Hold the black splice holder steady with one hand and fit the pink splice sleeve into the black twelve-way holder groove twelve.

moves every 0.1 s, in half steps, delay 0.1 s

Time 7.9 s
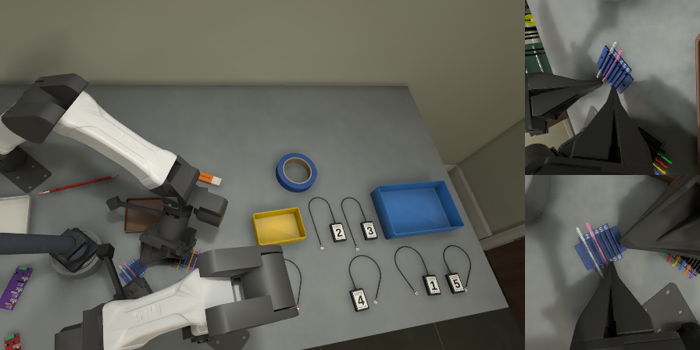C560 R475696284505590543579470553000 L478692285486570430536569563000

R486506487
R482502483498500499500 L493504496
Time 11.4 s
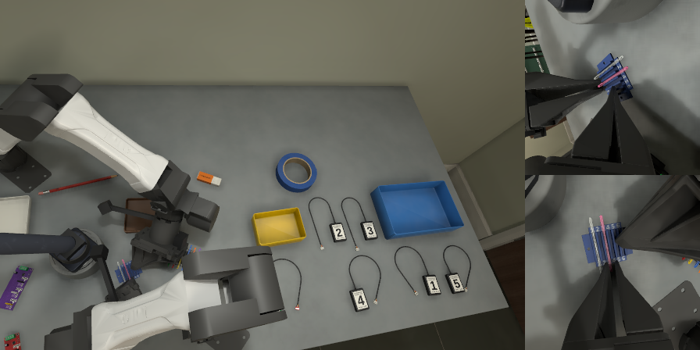C560 R470697281504592540581473552004 L474695284485571431536569563000

hold
R506510500499502497500
R501504504503502499500
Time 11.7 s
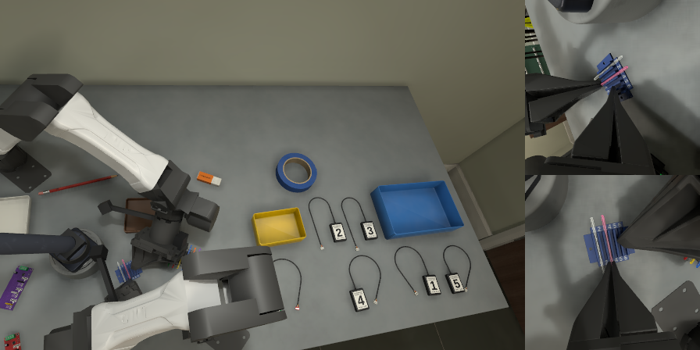C560 R470697281504592540581474552001 L474695284485571431536569563000

R495498509508502503500
R490490511511500506500
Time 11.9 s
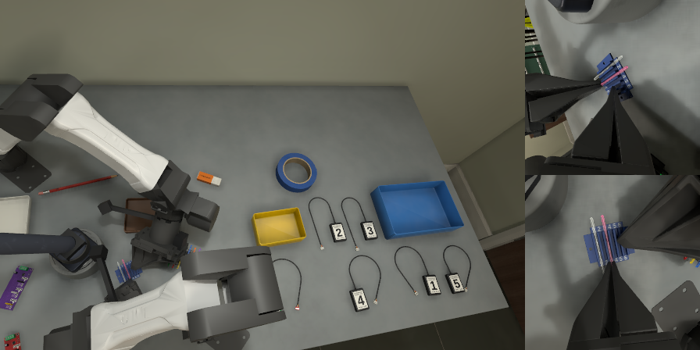C560 R470697281504591540581473552001 L474695284485571431536569563000

R485480514513500506500
R485472506507500504500
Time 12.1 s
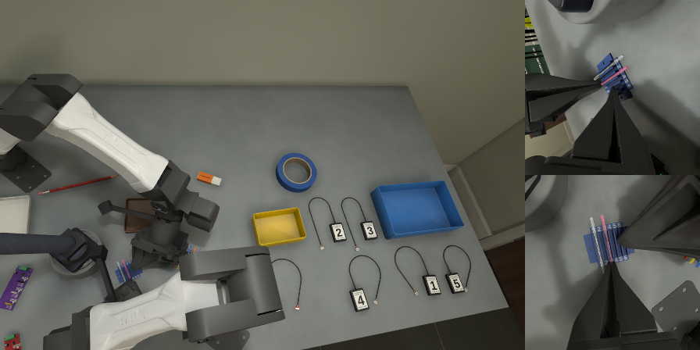C560 R470696281504591541581473552001 L474695284485571431536569563000

R486466497502500501500
R487466496
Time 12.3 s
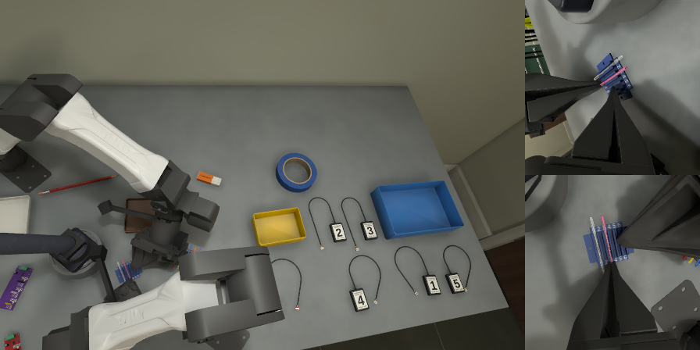C560 R470695281506591541580472552001 L474695284485571431536569563000

R486476497501502504500
hold
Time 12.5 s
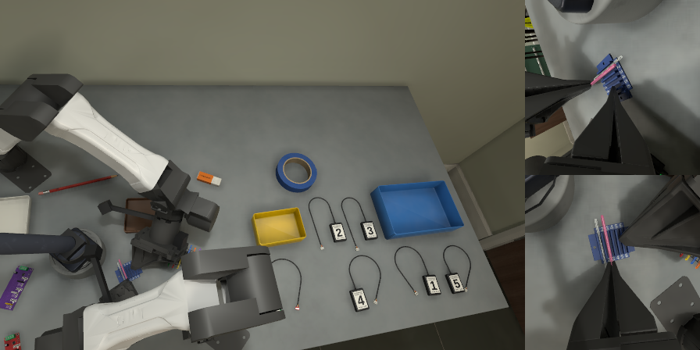C560 R469693280505591540581473552001 L474695284485571431536569563000

R499494502
L495578539
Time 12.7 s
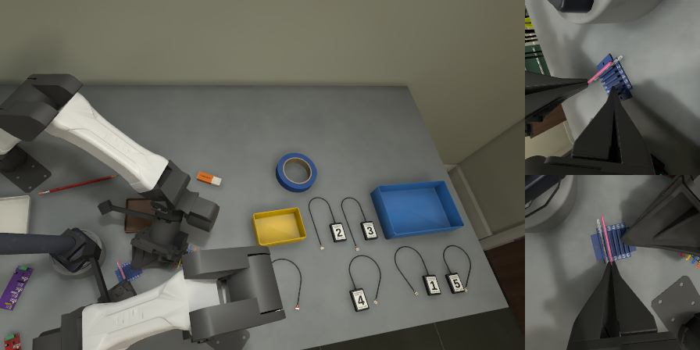C560 R469693280505591540581473552001 L474695284485571431536569563000

R497486501502500501500 L499556529522500499500
R496480499 L502530520513500500500
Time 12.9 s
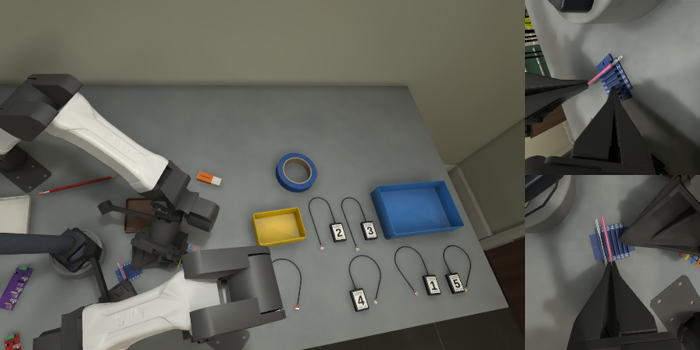C560 R469692280505591540581473552001 L474695283485571431536569563000

R496480499 L500500506506500500500
R499484497501502503500 L502476501499502497500
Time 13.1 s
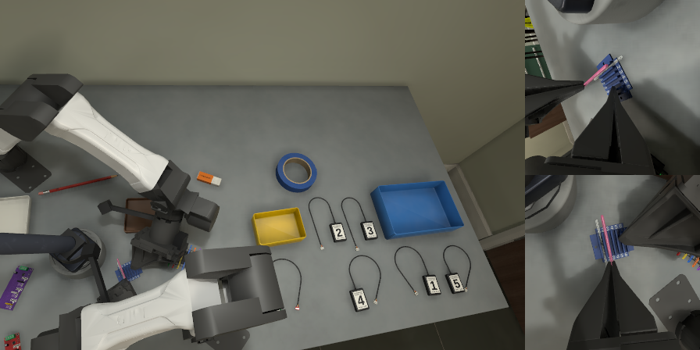C560 R468690280505591541581473552001 L473694283484570431535570563000

R501478490496518511500 L511468523496502486500
R506466483491538520500 L514464545493506472500
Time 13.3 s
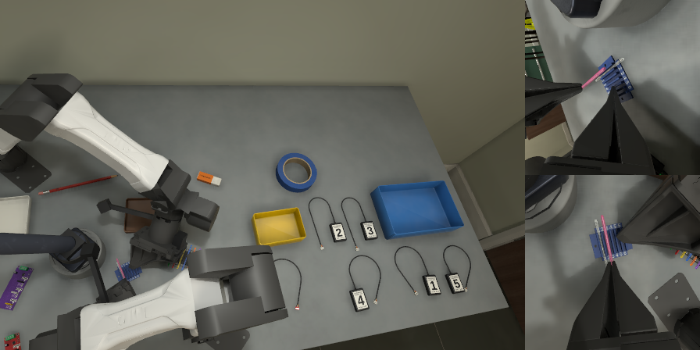C560 R469689280505591540583474549001 L473693284485570430536570562000

R520454484486564529500 L513462574494510456500
R537454491483586532500 L506466589495514446500
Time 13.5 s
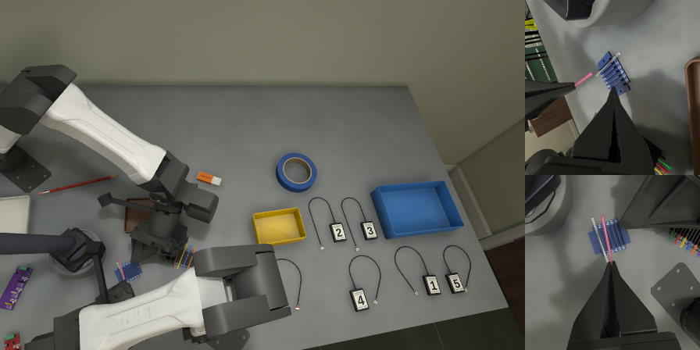C560 R469687279504593537589480540001 L474691288489570429542568560000

R556460504481600532500 L495474585499518441500
R568470517480606529500 L485484575503520440500
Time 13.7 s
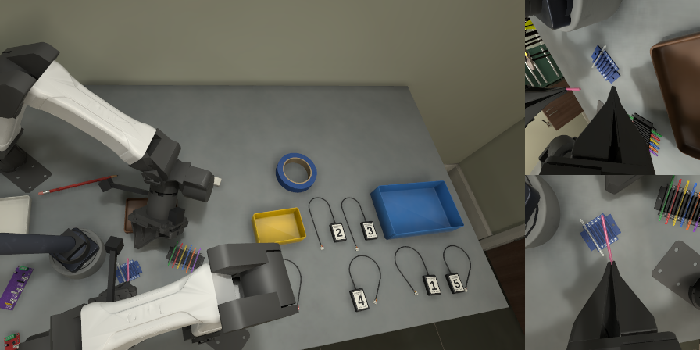C560 R474682278504595530599493508001 L475687298500570428559558556000

R575478528480610527500 L479490563509522442500
R576486530482610523500 L478492554513524443500
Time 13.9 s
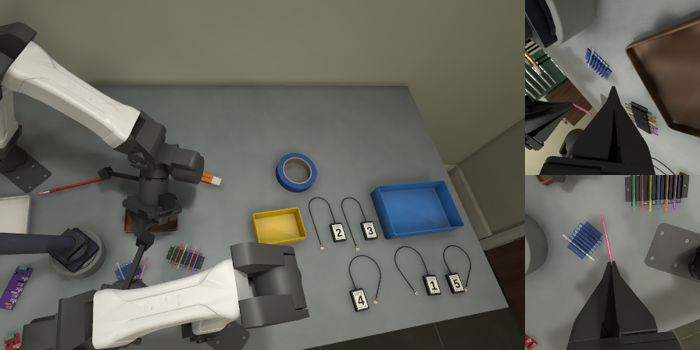C560 R479681280505597525599499484001 L474686302506570429569549554000

R572494531484612522500 L479490544515524442500
R569500532487612521500 L481490536517526443500
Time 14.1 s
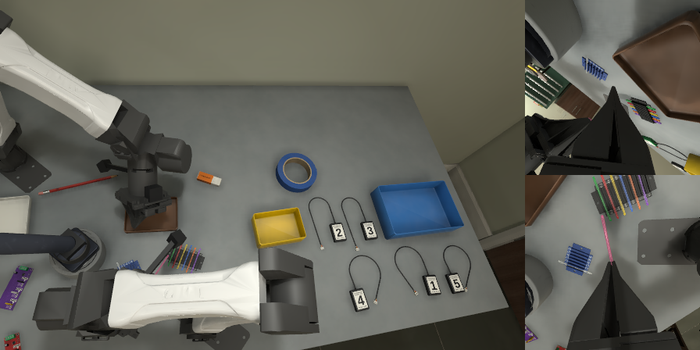C560 R486680282505598518588504452001 L472685306512571431580534550000

R568502531488614517500 L485490531519526443500
R566500531489614515500 L491492527519526443500
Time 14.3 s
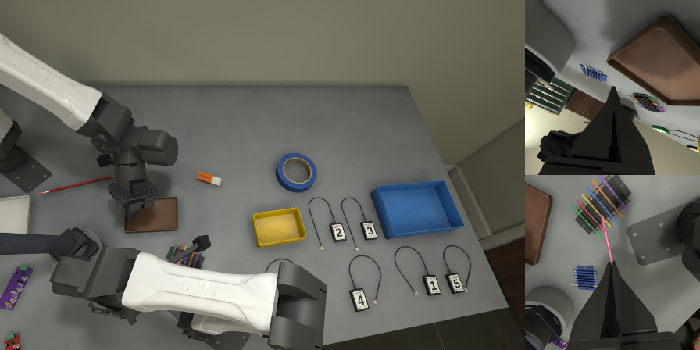C560 R491679285503599513567508426001 L470684309519572433588518544000

R558498528488614511500 L498494518521526444500
R550494527488614511500 L506494508523528444500
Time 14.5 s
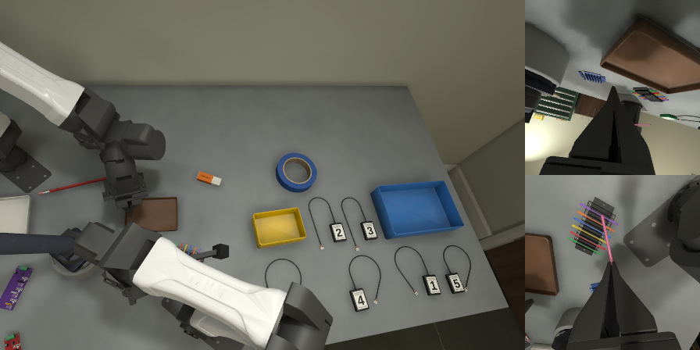C560 R497680288503600508537507407001 L470684311527571435593500538000

R542492531489614509500 L515492499526528448500
R540492537487616506500 L523492493528528448500
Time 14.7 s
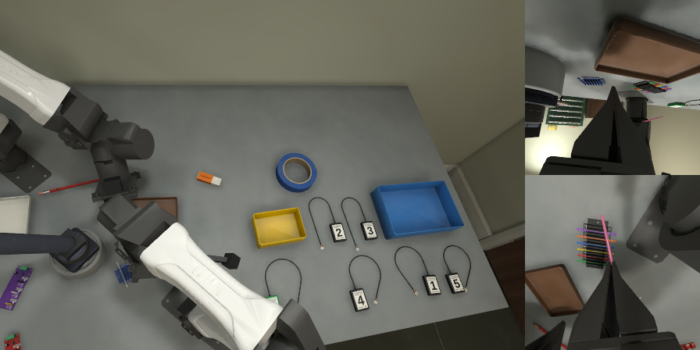C560 R501679290502600504503504400001 L470683312533571438594482529000

R537496540484614503500 L534492488529526451500
R534500543482614504500 L544492483529526453500
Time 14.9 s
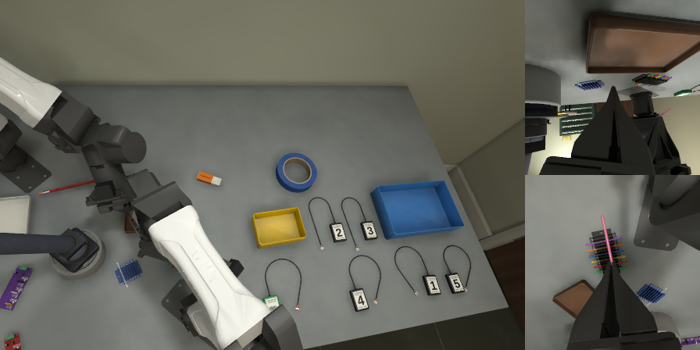C560 R505679294500600498461499408001 L473683311540571442591463517000

R532506543478612503500 L555492476532526456500
R532514543475612500500 L563498469533526458500
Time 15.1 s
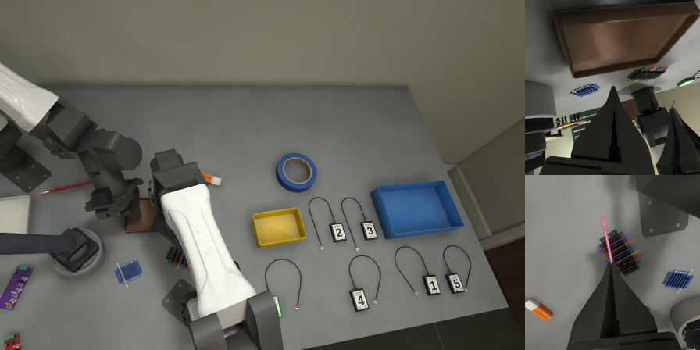C560 R507679297499600494440494420001 L477682310544570444587452509000

R528524537473612499500 L567508459537524464500
R525532527472612497500 L572512450539522467500
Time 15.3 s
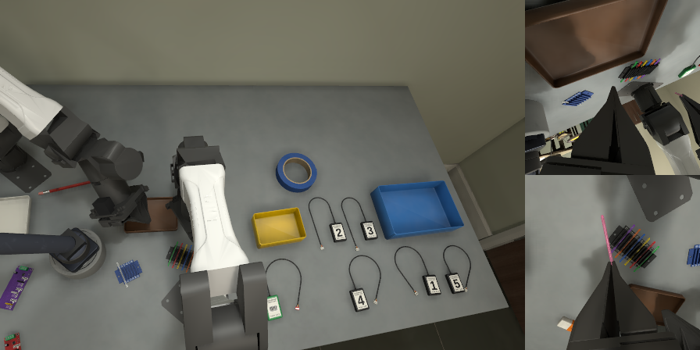C560 R511681301494599485413488452001 L483683307549570449580440494000

R517540512470612494500 L574514443543520468500
R508544496470608490500 L573518440544518470500
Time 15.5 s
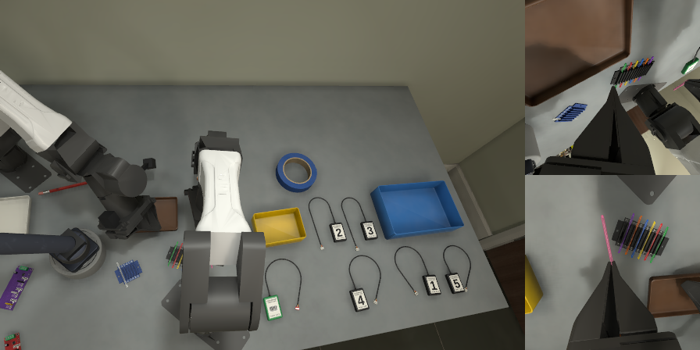C560 R512683302491598481404486476001 L488684303552571453575435485000

R499538485476588490500 L560518448539514477500
R495530477482564490500 L543516460531510483500
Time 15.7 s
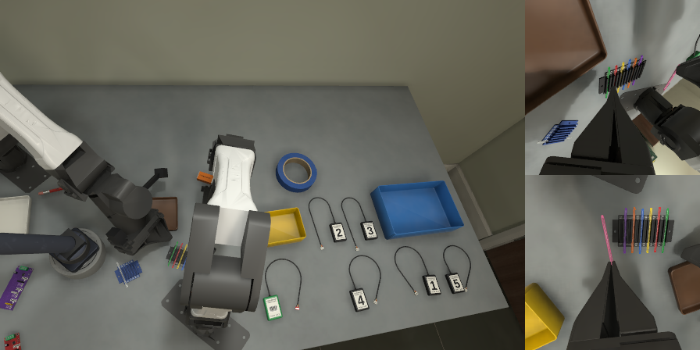C560 R513687302487596476401488509001 L494685298556572459568432473000

R494520479489538494500 L525508475518506489500
hold
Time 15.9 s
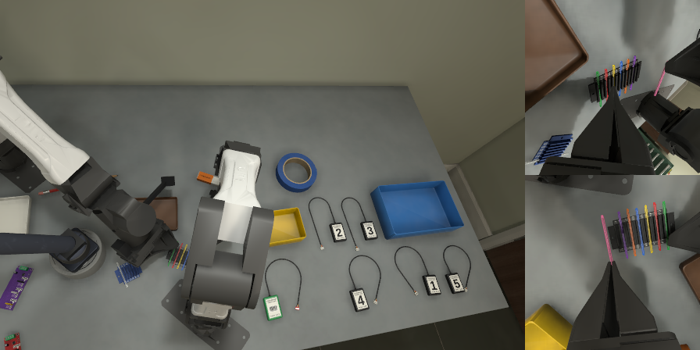C560 R512689300485595474404492526001 L497687295558573464564432465000

hold
L506498494
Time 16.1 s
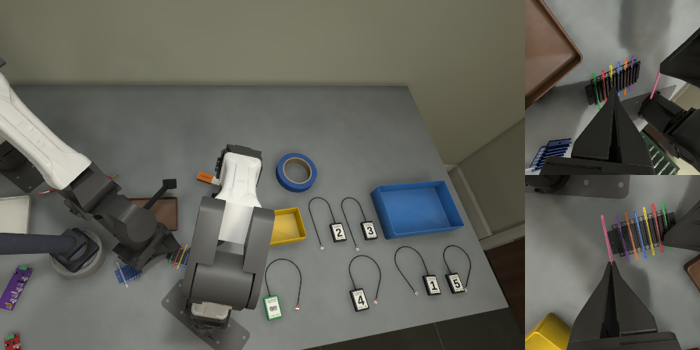C560 R512690299485595474405493530001 L497687295559573465563432463000

R498502499 L507500492
R493508502502496501500 L509508480498502489500
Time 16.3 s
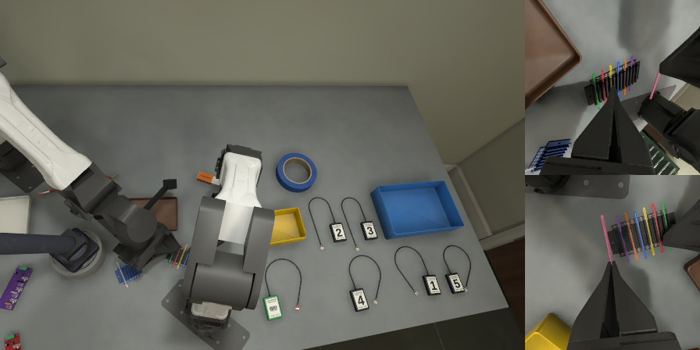C560 R512690299485595474405493530001 L498687295559573465563432463000

R487514502505492504500 L510516470496502482500
R482520504505486504500 L507522473495500484500
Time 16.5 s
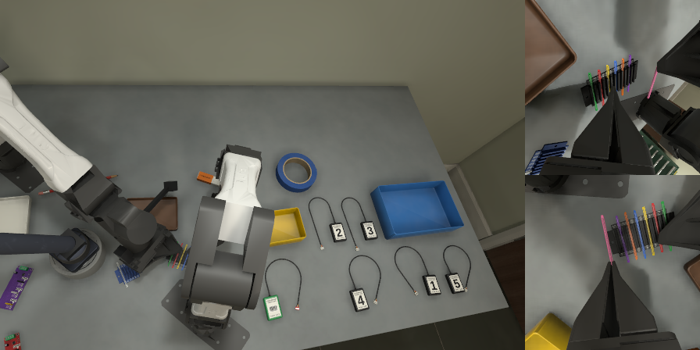C560 R511691299485595474404492528001 L499688292562569464560428464000

R480520504505484504500 L500528487
R487518502505488504500 L486540504503500505500
